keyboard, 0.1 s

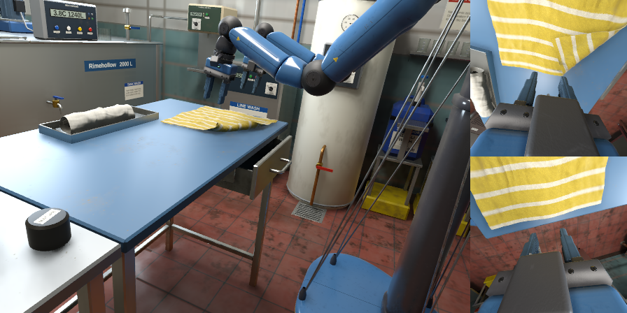R 78 217 1342, -16 98 8, -89 -17 42, 45. L -51 216 1071, -16 98 8, 89 18 -43, 45. Base. Camera 1194, 4 37 93, 100 -10 0

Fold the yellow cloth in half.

R> a4 f12 s2 k1 l1 L> a5 f12 k1 l2 x33
